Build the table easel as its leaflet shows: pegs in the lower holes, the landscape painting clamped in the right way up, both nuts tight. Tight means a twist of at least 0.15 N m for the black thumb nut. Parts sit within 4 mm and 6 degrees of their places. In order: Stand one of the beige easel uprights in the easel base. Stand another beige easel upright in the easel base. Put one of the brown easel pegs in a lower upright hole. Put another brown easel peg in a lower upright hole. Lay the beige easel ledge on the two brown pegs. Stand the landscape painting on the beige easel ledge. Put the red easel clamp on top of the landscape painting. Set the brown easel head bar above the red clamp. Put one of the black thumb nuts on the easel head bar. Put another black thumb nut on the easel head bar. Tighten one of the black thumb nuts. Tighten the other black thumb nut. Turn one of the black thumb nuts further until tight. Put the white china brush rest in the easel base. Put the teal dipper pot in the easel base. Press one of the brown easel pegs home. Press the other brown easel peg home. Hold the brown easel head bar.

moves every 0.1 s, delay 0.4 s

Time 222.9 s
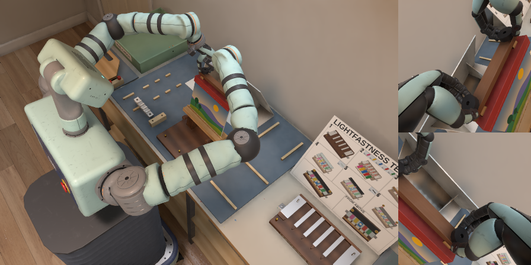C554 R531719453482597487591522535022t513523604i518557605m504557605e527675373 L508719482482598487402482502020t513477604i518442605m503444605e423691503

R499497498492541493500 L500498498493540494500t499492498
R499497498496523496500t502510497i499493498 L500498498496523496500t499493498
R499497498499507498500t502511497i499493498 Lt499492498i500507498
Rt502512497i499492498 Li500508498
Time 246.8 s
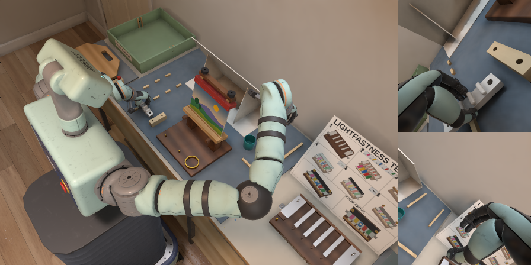C554 R567709411493599491582511556040t512513605i518566605m504566605e532678331 L440786496493599510424501435017t513475604i521445605m504444605e358723503

L529502454498501498500t504480493i499513496m500508497e545540490
L528507451497501498500t503482494i500512496m500507498
L528506451497501498500t502484495i499511496m500506498
L529506451497501498500t501485495
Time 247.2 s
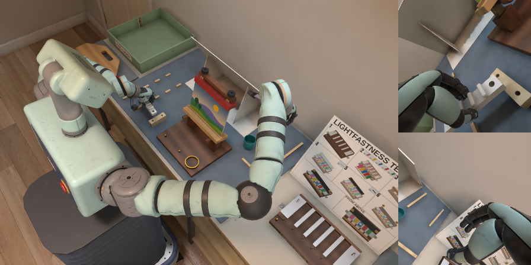C554 R567709411493599491582511556040t512513605i518566605m504566605e532678331 L451777484494600507423500436018t513476604i518445605m504444605e371730504

L529506453497501498500t501484495
L526504459498501498500t502481494i500513496m500506498e538520474
L521503467498501498500t502477492i500515495m500507497e530513479
L513502478t502476491i500516495m500508497e519508485
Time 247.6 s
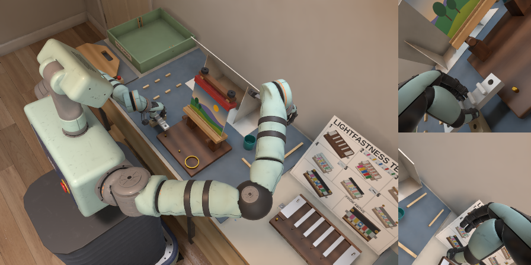C554 R567709411493599491582511556040t512513605i518566605m504566605e532678331 L462780465497600504423500437018t514476604i518445605m504445605e391748495

L507500487e511504492
Lt502477491
L499498499t502478492i498515495
L499498500t502479493i498514495m500507497
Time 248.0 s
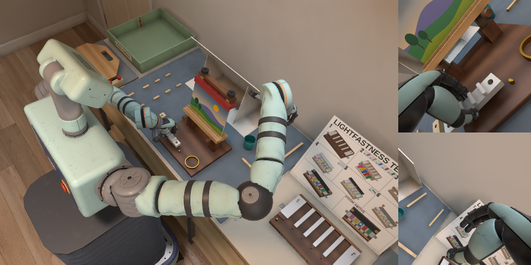C554 R567710410493599491582511556040t512513605i518566605m504566605e532678331 L474783447499600501422499438018t514476604i518445605m503445605e404755485

Lt501481493i499513495
L499499500500500499500t501482494i500512496m500506498
L498501500499501497500
L497502500498501496500
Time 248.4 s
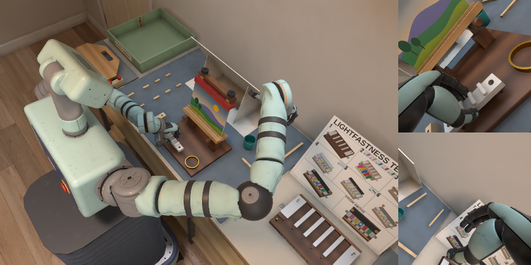C554 R567709411493599491582511556040t512513605i518566605m504566605e532678331 L475783446499600500422499438018t514476604i517445605m503445605e406756483

L498502500
L498503501
L499503500
L499504500
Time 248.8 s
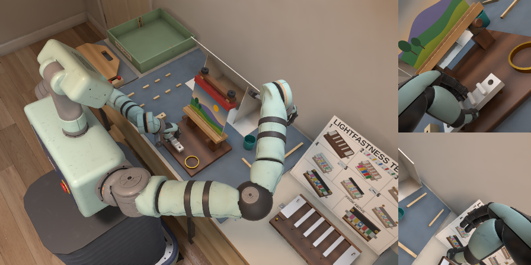C554 R567710411493599491582511556040t512513605i518566605m504566605e532678331 L475784446502600499421501439018t514476604i518445605m503445605e404755485

L499505500
L499505500
L499505500
L499505500
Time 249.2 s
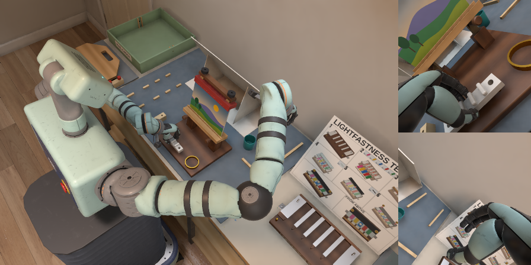C554 R567710411493599491582511556040t512513605i518566605m504566605e532678331 L475786446503600499421501439018t514476604i518445605m503445605e403755485

hold
L499500500
hold
Lt501480494i499513496
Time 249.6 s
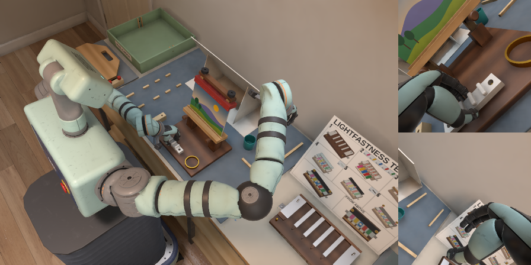C554 R567709411493599491582511556040t512513605i518566605m504566605e532678331 L474789446503600499421501438018t514476604i518445605m503445605e403755485

R498501501t500498500i500502500m500502500 Lt501485495i499510497m501505498
R495512505t500492500i500508500m500508500 Lt500495499i500503499m500502499
R491526511500499500500t500487500i500513501m500513500 L499499500t500501500i500499500m500499500
R489540518501495500500i500511500 Lt500501500i500499500m500499500
R488549525502491499500 Lt500502500i500498500m500498500
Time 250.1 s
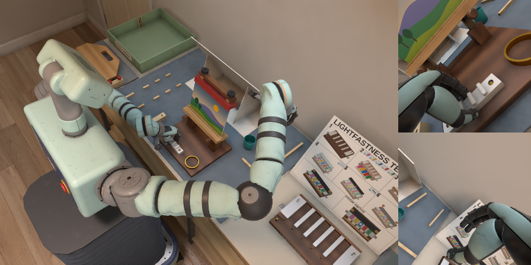C554 R567710411493599491582511556041t512512605i518566605m504566605e532678331 L474789446503600499421501439018t513476604i518445605m503445605e403755485

R489552528503487499500 Lt500502500i500498500m500497500
R490553529504484499500 L499498500t500505500i500494500m500494500
R490552530504483498500 L499493500t500507500i500493500m500493500
R490552530504484498500 L498486500
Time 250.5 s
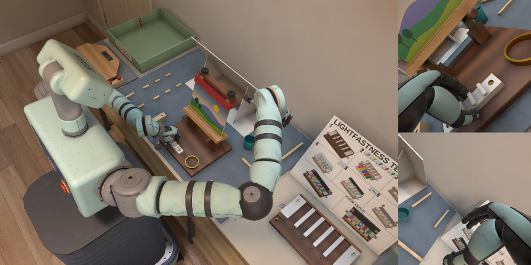C554 R563727418494599491578510562066t512500605i518578605m503579606e534686334 L474789446503600498421501439023t513479604i518443605m503443605e403755485

R490553530504484499500 L497477503e503495504
R490552530504483499500 L495470510500501500500e502491510
R492547527503485498500 L491468526500502500500e490481522
R493539523503488498500 L486468542501504501500
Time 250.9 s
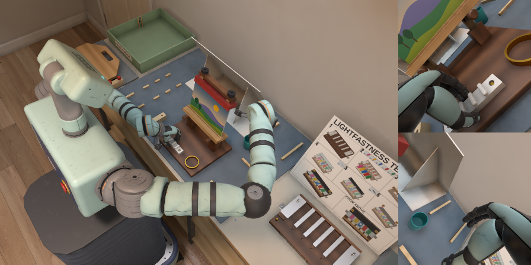C554 R559751432497600495561506579067t512499605i518579605m503579605e535701342 L474786446503600499421501439035t513485604i518437605m503436605e403755485

R494526516503491498500 L484467549501505501500
R496516509502495499500 L483468550500504500500
R498506504 L483468550500504500500
L483467550500504500500
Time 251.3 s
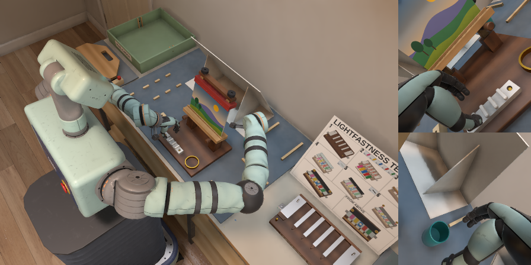C554 R557770443499600498544502590067t512499605i518579605m503579605e533716352 L472775454503600498420501441038t513486604i518436605m503435605e398747494

L484467550501504500500
L484469549501504500500
L482474545500504501500
L482480538500504500500
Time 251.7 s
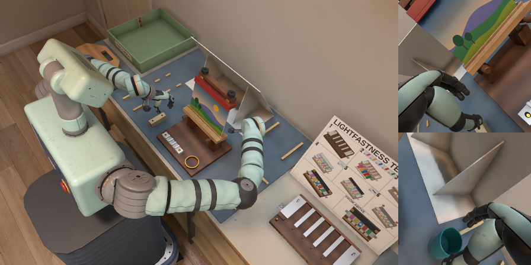C554 R555777447500600500538500593067t512499605i518579605m503579605e532719354 L465761477502600499416501446038t513486604i518436605m503435605e380728506

L489489523
L496496507
R500499499500499500500
hold
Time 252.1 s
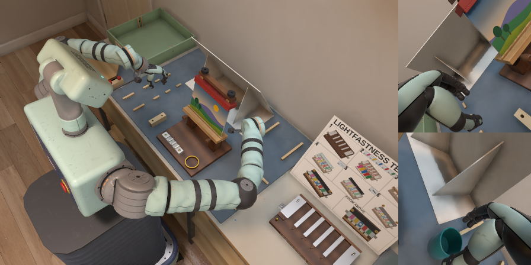C554 R555777447500600500538500593067t512499605i518579605m503579605e532719354 L457749498502600499412501452038t513486604i518436605m503435605e363712508

hold
hold
hold
R499498498
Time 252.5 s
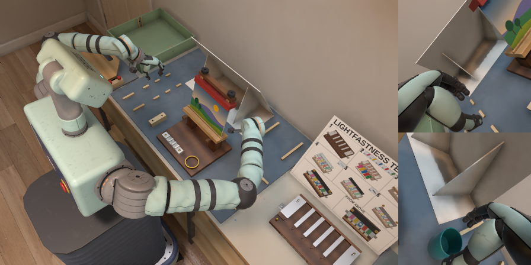C554 R556777447500600500537500593067t512499605i518579605m503579605e532719354 L456748502502600499412501453038t513486604i518436605m503435605e362711507

hold
hold
hold
R499505499
R499512499
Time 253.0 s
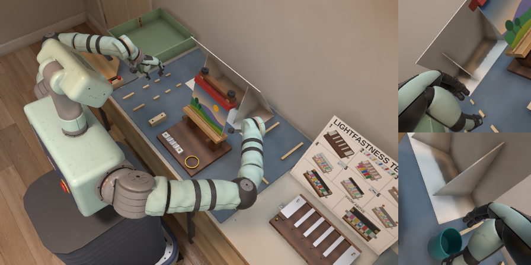C554 R555777447500600500537500593067t512499605i518579605m503579605e532719354 L456748502502600499412501453038t513486604i518436605m503435605e362711507

R500517498
R500519499
R499516499
R499510499500501499500
R500504499
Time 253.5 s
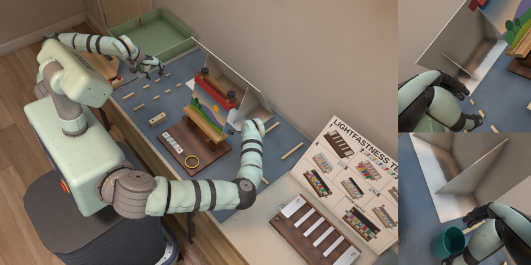C554 R555781447500600500537500593067t512499605i518579605m503579605e531722355 L456748502502600499412501453038t513486604i518436605m503435605e362711507

hold
hold
R499499499t500502500i500496500m500497500
Rt500508500i500490500m500492500
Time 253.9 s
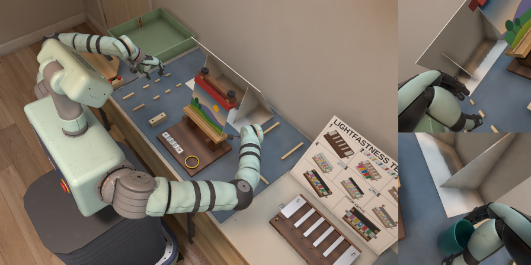C554 R556787447500600500538500593067t512499605i518579605m503579605e530725356 L456748502502600499412501453038t513486604i518436605m503435605e362711507

Rt500511500i500487500m500488500
Rt500511500i500494500m500490500
Rt500504500i500495500m500495500
Rt500499500m500497500
Rt501514498i500489499m500495499
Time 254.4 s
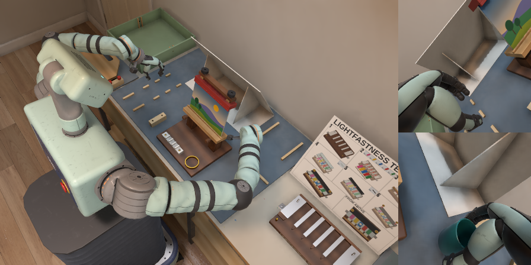C554 R556788447500600500538500593049t512508605i518568605m504570606e530725356 L456748502502600499412501453038t513486604i518436605m503435605e362711507

Rt502531493i499481496m500490497
R499492499t504539488i499477494m500488496
R498485498t503531492i499480495m500491497e504490498
R494479493501498500500t502526494i500482496m501491498
R488475486502496500500t501519497i500486498m501493499
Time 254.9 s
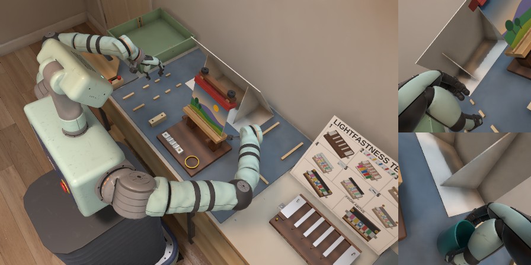C554 R556788447500600500538500593042t512511604i518566605m503565605e530725356 L456748502502600499412501453038t513486604i518436605m503435605e362711507

R477479473503493500500t501514498i500490499m501495500
R467486461503491500500t501510499i499492499m500496500
R463489456504490501500t501508499i499494499m500496499
R461489456504489501500t501506499i500495499m500497499
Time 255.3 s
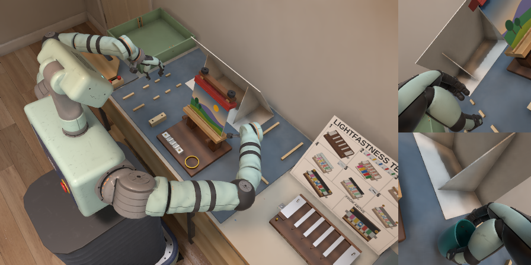C554 R554781445501600501536499593041t512512605i518566605m503565605e532720350 L456748502502600499412501453038t513486604i518436605m503435605e362711507

R460490458504488501500t500505500i500496500
R459492462504488501500t500507500
R456496471504488501500t500511499i500494499m500497499
R454499483504488500500t501514498i500492499m500496499
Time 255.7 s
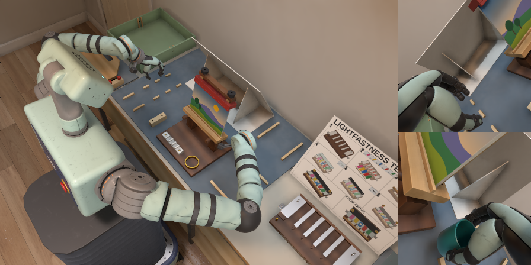C554 R538774427501600508521492597043t513510604i518566605m503565605e532716328 L456748502502600499412501453038t513486604i518436605m503435605e362711507

R451503497504488500500t501514498i499491499
R450507508504489501500
R454507513503490501500t501512499i499492499
R462506513503492500500t501511499
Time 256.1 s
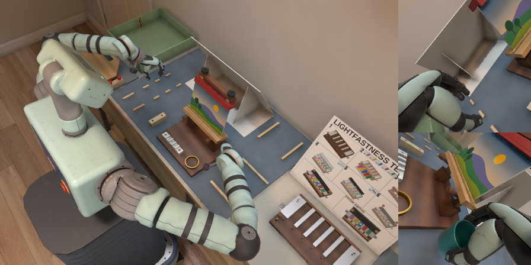C554 R521772415500599514505486599043t512510605i518566605m503565605e528714315 L456748502502600499412501453038t513486604i518436605m503435605e362711507

R473504509502495500500t501510499i500493499m500497500
R484502504501497500500t500509499i500494499
R492500501501498500500
Rt500508499
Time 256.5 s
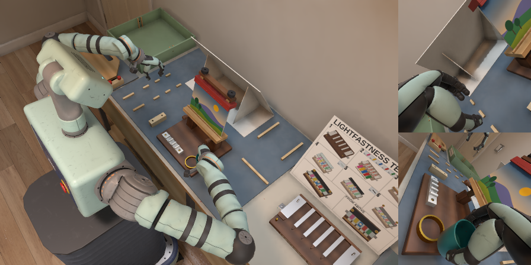C554 R501775419498598519490481598043t512510604i517566605m503565605e526725319 L456748502502600499412501453038t513486604i518436605m503435605e362711507

hold
hold
Rt501509499
hold
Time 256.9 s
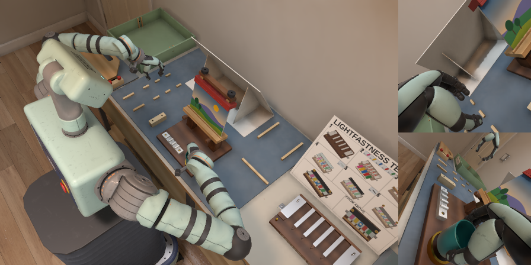C554 R495777421497598521486479597043t512510604i518566605m503565606e526728321 L456748502502600499412501453038t513486604i518436605m503435605e362711507

R500499500
hold
R500499499
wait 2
R500504500
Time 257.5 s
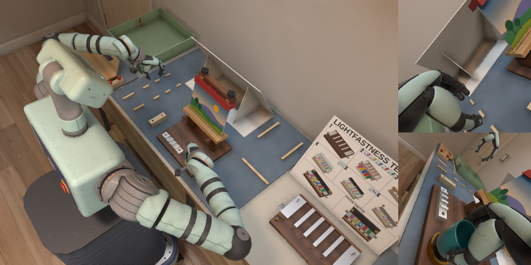C554 R495777421497598521486479597043t512510604i518565605m503565606e526728322 L456748502502600499412501453038t513486604i518436605m503435605e362711507

R500508500
R499508500
R499506499
R500504497
R500502496
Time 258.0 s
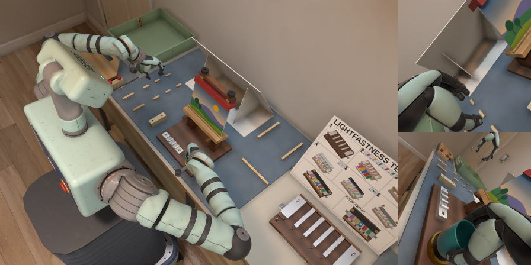C554 R496778421497598520486479597043t512510604i518565605m503565606e525729322 L456748502502600499412501453038t513486604i518436605m503435605e362711507

R500501497498500499500
R499501498496500499500t500509500i500492499m501496499
R499501500493500499500m501495499
R500501501491500499500
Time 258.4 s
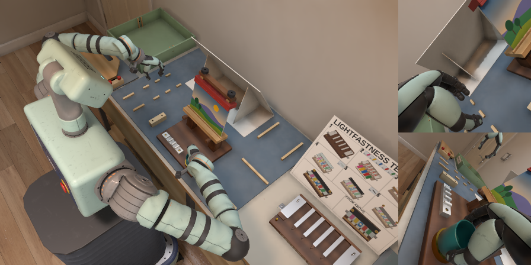C554 R496781421497598521486479597043t513511604i518566605m503566606e525731321 L456748502502600499412501453038t513486604i518436605m503435605e362711507

R499501502490500498500t500509499i499491499
R499501503490500498500
R499502502493500499500
R499502501496500500500
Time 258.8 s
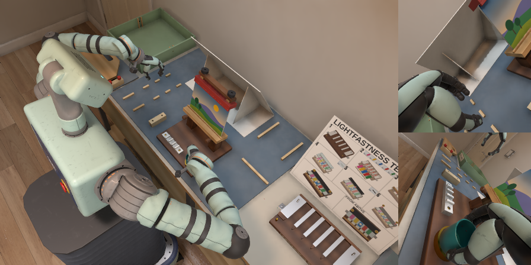C554 R496782421499599513485486598043t512511605i518567605m504567606e527730326 L456748502502600499412501453038t513486604i518436605m503435605e362711507

R499501500498500500500
hold
hold
R500500499t501508499i500494499m500497499 L504501494502504500500
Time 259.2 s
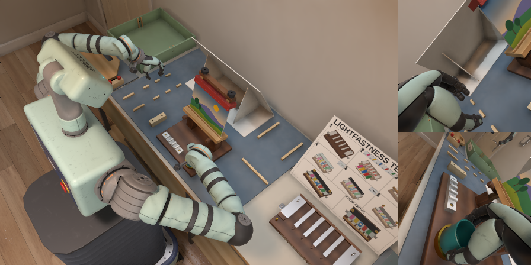C554 R495783423500600502485498599043t512511604i518566605m504566606e528728332 L456748502502600499412501453038t513486604i518436605m503435605e362711507

Rt500503500i500498500m500499500 L508504488505508499500
R500499499t500499500i500501500m500501500 L514508480509515497500
Rt500499500i500502500m500502500 L519512472512521496500
Rt500498500i500502500m500502500 L520515467513524495500
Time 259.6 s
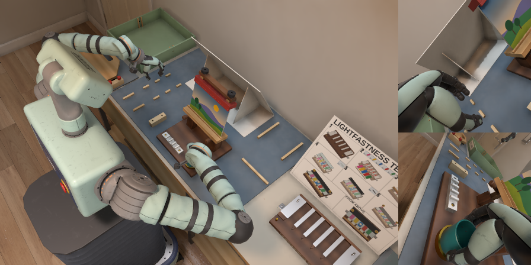C554 R495783423500600500485500599043t512510604i518566605m504565605e528728333 L456748501502600500411502455038t513486604i518436605m503435605e363712508

Rt500498500i500502500m500503500 L519517465513525495500
R499493499t500495500i500506500m500507500 L516520464514525495500
R499486499t500493500i500509500m500509500 L513521464514526494500
R501479499501499498500t501495500i500507500 L511522464514526494500
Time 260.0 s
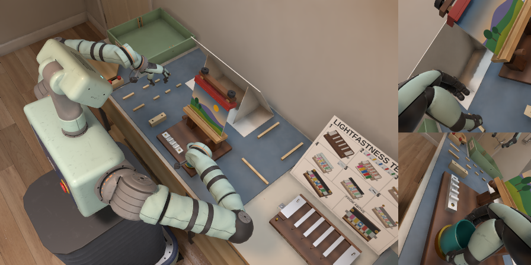C554 R495784423500600500485500599047t512508604i518568605m504567605e528728333 L464754491510598515402512484038t513486604i518436605m503435605e369723507

R504475499503498495500 L510522464514525495500
R511480499508494489500 L509521468512523495500
R518487498512491483500 L509518474510520496500
R520492498513490481500 L508512485507512498500
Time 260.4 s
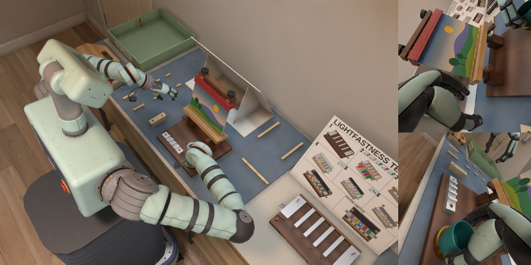C554 R496778423502600501485499599061t512502604i518576605m504576605e530725333 L471763475526592529405519526038t513486604i518436605m503435605e373735503

R519495499511491482500 L507506496503505499500
R514498501507495489500 L504503502
R508501503503498495500 L503501503
R505501504 L502500503
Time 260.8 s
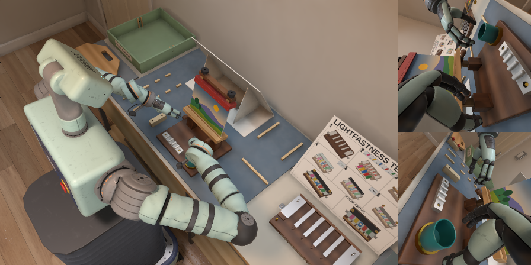C554 R503772423522596518472489595062t513502604i518577605m504577605e529723326 L476771465540585534418517554038t513486604i518436605m503435605e377741500

R503500503 L502499503
R502500502
R502500502 Lm500498501
hold
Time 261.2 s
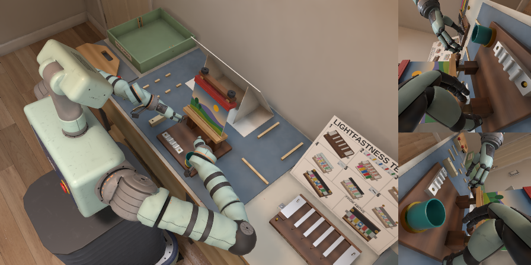C554 R509772424532591525466486593062t513502604i518577605m504577605e529723324 L478772465541585533419517556037t513486604i518436605m504436605e378741500

hold
Lm499497501
Rm499502500
hold
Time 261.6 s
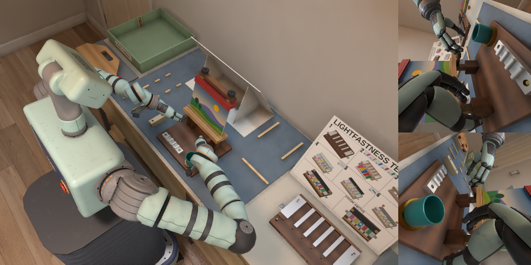C554 R509772425532591525466486593062t513502604i518577605m504576605e529723325 L478772466541585533419517556037t513486604i518436605m504437605e378740500

Lm499496502
Rm498502500
hold
Lm499496501
Li500499500m499495501
R497496497 L497497498t500501500m498494501
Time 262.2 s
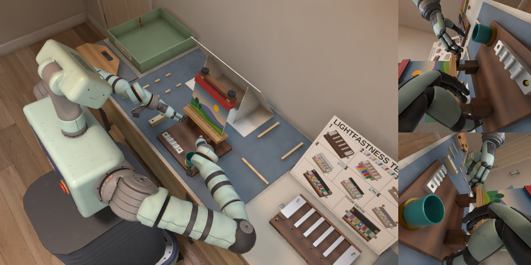C554 R509772425532591525466486593063t513502604i518577605m503577605e529723325 L478772466541585533419518556037t513486604i518436605m504436605e378740500

R494493494e500496497 L493492494i500499500
R502487489500504502500m501500500e501487490 L494479492497494502500m499497500
R517481484499509504500 L499463492494487504500m501502499
R533478481499514507500m501499500 L507450492491481506500m501503499
R548477480498518509500 L515443494489477507500
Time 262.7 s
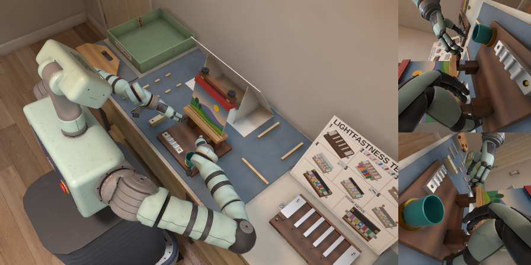C554 R508771424532592525466486593063t513502604i518577605m502578605e529722324 L477771465541585533419517556041t513487604i518435605m502431606e378740500

R554477480498519509500 L522440497488475508500
R553477482498518508500 L526441499488474509500
R542481485498514507500 L530444500488474509500
R527486489499510504500 L535447500488474508500
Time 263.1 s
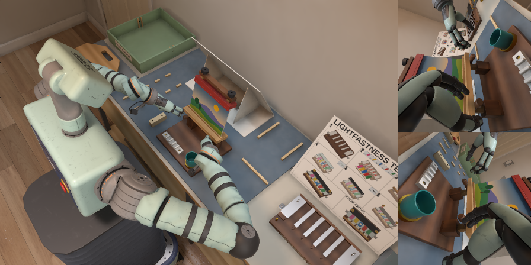C554 R522763416527595517487486598063t513502604i518577605m503577605e529710315 L479752462525592530406516530040t513487604i518435605m503434605e394737502

R513491494499505502500 L538449501488473508500
L540451502488474507500
L543463506488474507500
L545480512488474507500e535473471
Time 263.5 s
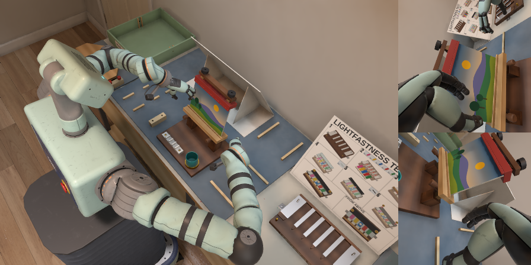C554 R540756410519598510508488599063t513502604i518577605m503577605e527699310 L491731462504598520400506494040t513487604i518435605m503434605e422713502

L540495514490478506500e529490472
L530506513493484504500
L516507510496491501500
L504504505
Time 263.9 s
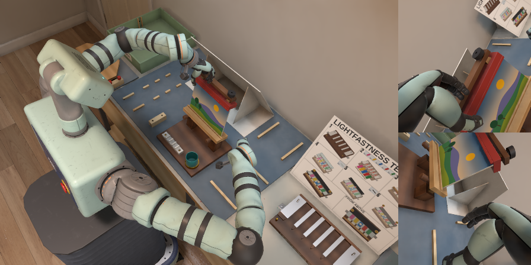C554 R542754409519598509511489599063t513502604i518577605m503577605e527698310 L509713463487599500411488455040t513487604i518435605m503434605e439692492

hold
hold
hold
R500499500500501500500 L499499500
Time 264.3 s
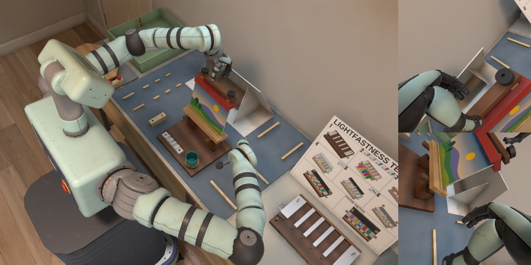C554 R542755409519598509511489599063t513502604i518577605m503577605e527698310 L521715468482598487423478440040t513487604i518435605m503434605e445691485

L499501500
L497506499500499500500
L494511498
L493513498
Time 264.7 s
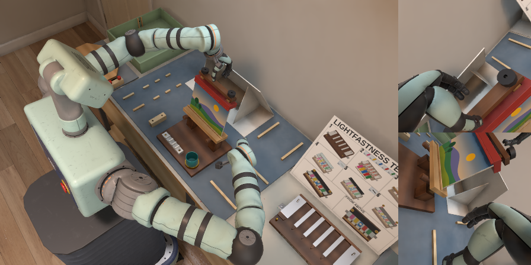C554 R542754409519598509511489599063t513502604i518577605m503577605e527698310 L521715468483598487423479440040t513487604i518435605m503434605e445692485

L493512497500500499500
L492507496
L492501495
L492498495
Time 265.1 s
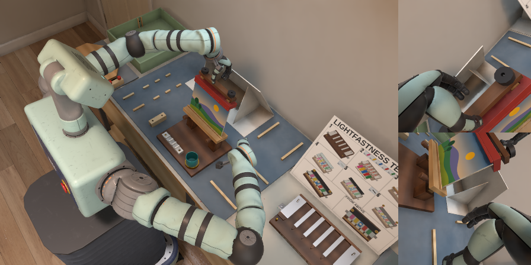C554 R542755409519598509512489599063t513502604i518577605m503577605e527698310 L520720467483598487424479439040t513487604i518435605m503434605e444695487

L492497495
R498498500 L493497496
L495497497
Lm501502500
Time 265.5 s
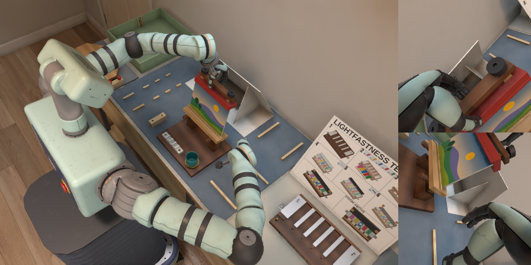C554 R542755409519598509512489599063t513502604i518577605m503577605e527698310 L517722465484598488423480439040t513487604i518434605m503434605e442696489

Li500503500m501503500
L498498499i500504500m501504500
L499499500m500505499
L500499501i500505500
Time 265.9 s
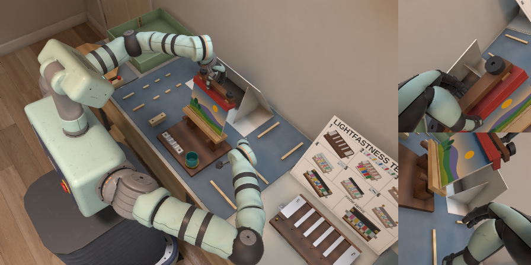C554 R542755409519598509512489599063t513502604i518577605m503577605e527698310 L516721464484598488424479439043t513487604i518432605m503432606e441695489

L501500502
L501501501m500504499
L500501501i499503499
L500501502i499502499
